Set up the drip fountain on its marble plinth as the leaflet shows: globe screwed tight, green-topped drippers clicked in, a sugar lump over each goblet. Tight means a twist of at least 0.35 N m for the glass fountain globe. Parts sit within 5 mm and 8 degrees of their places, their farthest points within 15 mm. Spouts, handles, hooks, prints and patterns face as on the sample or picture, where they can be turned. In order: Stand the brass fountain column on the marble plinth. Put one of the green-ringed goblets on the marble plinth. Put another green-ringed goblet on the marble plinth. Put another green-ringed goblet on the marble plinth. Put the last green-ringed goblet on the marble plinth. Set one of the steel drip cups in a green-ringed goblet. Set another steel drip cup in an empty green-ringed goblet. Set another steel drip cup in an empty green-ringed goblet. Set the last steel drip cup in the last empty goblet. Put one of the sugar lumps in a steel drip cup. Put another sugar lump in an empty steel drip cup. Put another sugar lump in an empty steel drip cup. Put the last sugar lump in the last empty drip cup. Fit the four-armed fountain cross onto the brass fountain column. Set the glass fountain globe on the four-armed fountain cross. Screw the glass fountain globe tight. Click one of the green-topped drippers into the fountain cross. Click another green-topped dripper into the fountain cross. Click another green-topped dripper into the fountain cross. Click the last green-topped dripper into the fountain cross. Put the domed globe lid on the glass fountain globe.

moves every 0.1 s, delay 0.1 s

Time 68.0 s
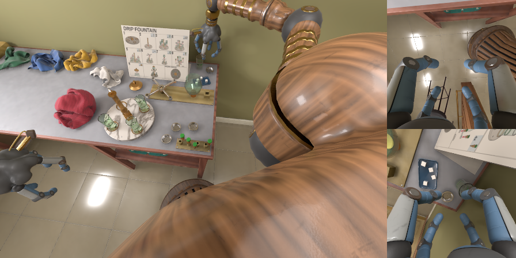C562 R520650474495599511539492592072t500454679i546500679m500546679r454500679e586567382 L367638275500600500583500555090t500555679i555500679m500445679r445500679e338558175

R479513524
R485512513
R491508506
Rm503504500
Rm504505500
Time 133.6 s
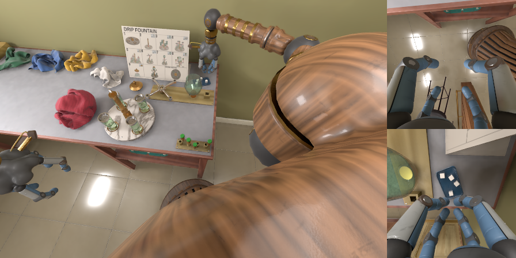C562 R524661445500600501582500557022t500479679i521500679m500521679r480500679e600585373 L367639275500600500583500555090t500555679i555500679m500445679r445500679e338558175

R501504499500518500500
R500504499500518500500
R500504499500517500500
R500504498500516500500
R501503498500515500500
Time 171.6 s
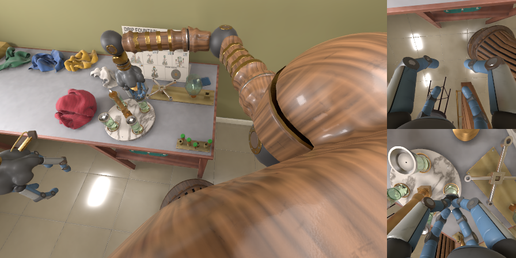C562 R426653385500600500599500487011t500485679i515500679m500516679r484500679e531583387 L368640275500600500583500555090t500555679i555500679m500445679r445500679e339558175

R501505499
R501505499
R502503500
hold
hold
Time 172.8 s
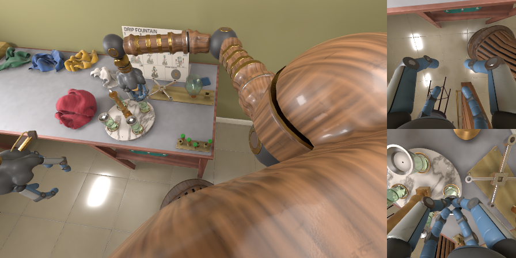C562 R426655385500600500599500487014t500483679i516500679m500517679r483500679e531584387 L368640275500600500583500555090t500555679i555500679m500445679r445500679e339558175

R502495499t500497500i504500500m500504500r496500500
Rm500502500r498500500
hold
Rt500499500
R501499500
R501497500
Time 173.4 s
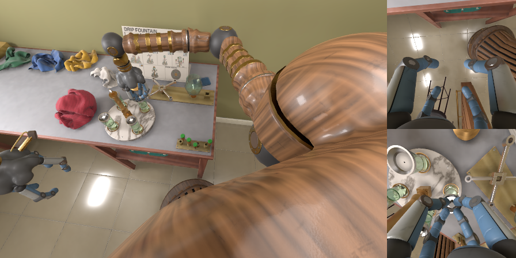C562 R426654385500600500599500487021t500480679i520500679m500521679r480500679e531583387 L368640275500600500583500555090t500555679i555500679m500445679r445500679e339558175

R501489500
R503480501500499500500
R512475507500497500500
R522475515500495500500
R533480523500494500500
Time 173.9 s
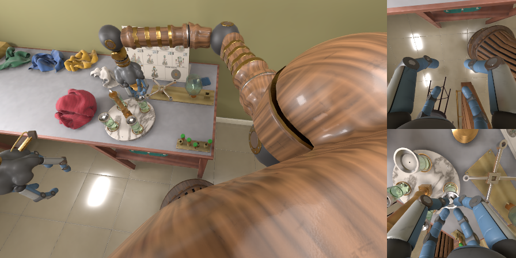C562 R430645387500600500600500491021t500480679i520500679m500521679r480500679e536577389 L368640275500600500583500555090t500555679i555500679m500445679r445500679e339558175

R541487529500492500500e536497502
R544493531500491500500
R544497532500491500500
R544498532500491500500
R544500531500491500500
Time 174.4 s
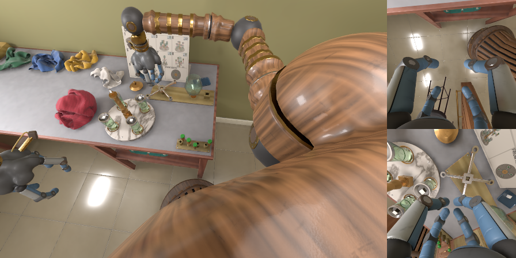C562 R451641404500600500600500507021t500480679i520500679m500520679r480500679e557576389 L368640275500600500583500555090t500555679i555500679m500445679r445500679e338558175

R544501531500490500500
R544502531500490499500e529501495
R544503532500490499500e527503494
R543505532500490500500
R543506531500491500500
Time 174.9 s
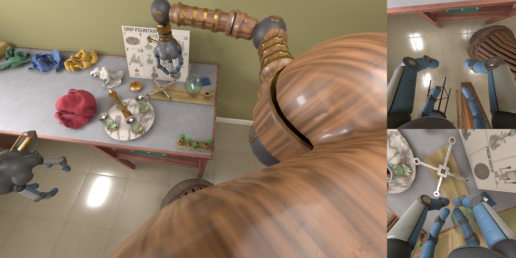C562 R475642421500600499597500526021t500480679i520500679m500520679r480500679e575575385 L367639275500600500583500555090t500555679i555500679m500445679r445500679e338558175

R543508530501491500500
R542510531501490500500
R542513530500490500500
R540518528500491500500
R537524526501492500500
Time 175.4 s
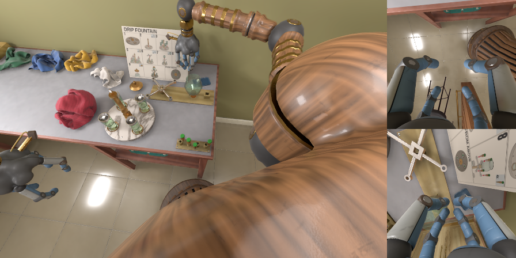C562 R498648439500600499590501543021t500480679i520500679m500520679r480500679e587577381 L367640275500600500583500555090t500555679i555500679m500445679r445500679e338558175

R530530521501493499500e505517495
R521532514501494499500
R511527507501495500500
R504518502501497500500
R501509499
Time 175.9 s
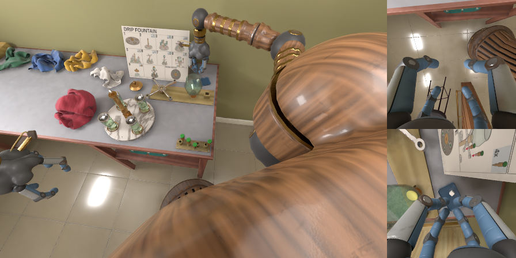C562 R510663447500600499584501554021t500480679i520500679m500521679r480500679e589584379 L367639275500600500583500555090t500555679i555500679m500445679r445500679e338558175

hold
R500499499
hold
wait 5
R499498498
hold
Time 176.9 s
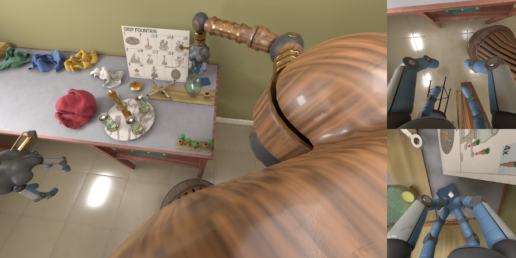C562 R510665447500600500584500554021t500480679i520500679m500521679r480500679e588584379 L367639275500600500583500555090t500555679i555500679m500445679r445500679e338558175

hold
hold
R500508499
R500517499
R501525499501501500500
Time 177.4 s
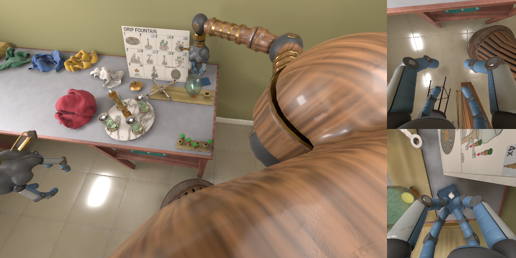C562 R509669447500600499584500554021t500480679i520500679m500521679r480500679e588586379 L367639275500600500583500555090t500555679i555500679m500445679r445500679e338558175

R501528499501502500500
R501526498
R500520498
R500515499
R500510499
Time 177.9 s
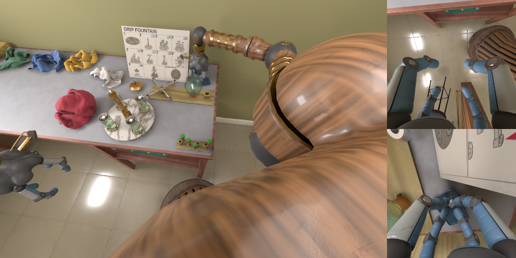C562 R510682447500600500585500552021t500480679i520500679m500521679r480500679e586592378 L367639275500600500583500555090t500555679i555500679m500445679r445500679e338558175

hold
R501500499
hold
R500499499500501500500
hold
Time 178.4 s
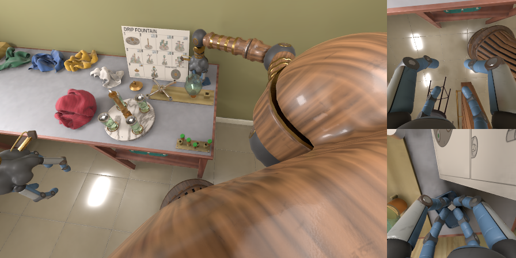C562 R510683447500600500585500552021t500480679i520500679m500521679r480500679e586593378 L367639275500600500583500555090t500555679i555500679m500445679r445500679e338558175

hold
R501499499t500503500i497500500m500497500r503500500
Rt500505500i494500500m500495500r505500500
Rt500505500m500495500
Rt500505500i494500500m500495500r505500500
Rt500501500i498500499m500499500r501500500
